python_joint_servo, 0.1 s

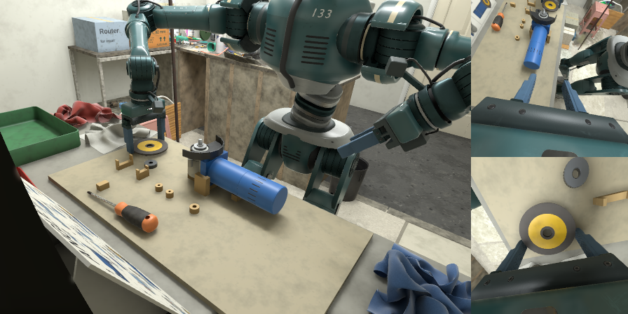R joints 85 65 -106 118 -102 73 -36, 378 -280 29, 0 0 -100, 100 1 0, 96. L joints 84 93 -85 123 -49 68 -68, 324 259 197, 0 -71 -71, -100 -1 0, 52. Torso joints 422. Base. Camera 875 406 438, -71 -52 -47, -62 78 7
right.servo_j([1.490, 1.136, -1.859, 2.055, -1.776, 1.266, -0.628])
right.gripper.move(0.096)
left.servo_j([1.470, 1.624, -1.484, 2.149, -0.856, 1.194, -1.188])
left.gripper.move(0.052)
torso.move(0.422)
base.move(0.000, 0.000, 0.000)

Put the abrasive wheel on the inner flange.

right.servo_j([1.504, 1.143, -1.848, 2.065, -1.761, 1.285, -0.630])
right.gripper.move(0.086)
left.servo_j([1.470, 1.625, -1.484, 2.150, -0.856, 1.194, -1.188])
